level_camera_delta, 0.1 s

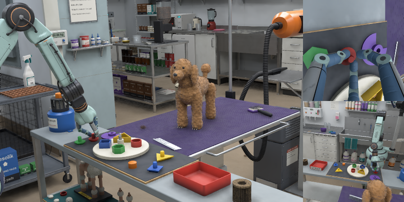R -286 550 1704, 21 87 44, 97 -24 2, 16, tips 0 -17 147, 13 8 146, -14 9 147. Base. Camera 597, -1 24 97, 100 5 0

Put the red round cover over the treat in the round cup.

R500499500500500500484t500508496i491495495m510493494 B500500500
